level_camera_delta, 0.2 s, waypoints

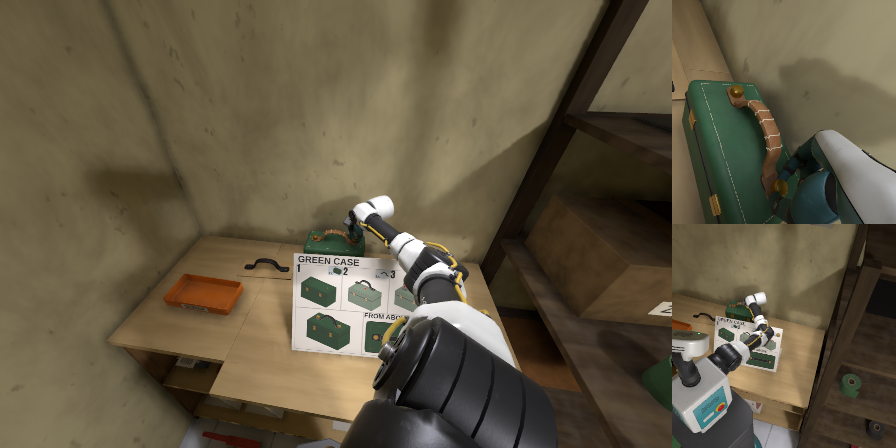R 72 624 730, 0 100 -1, -47 1 88, 4, tips 15 34 123, 15 62 124, 7 44 65, -10 41 57, -21 41 52. Base. Head -54 37. Camera 1568, 0 60 80, 100 0 0

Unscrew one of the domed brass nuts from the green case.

R500499501501481501496t501511496i502488496m500501498r499501499l500501499 B500500500
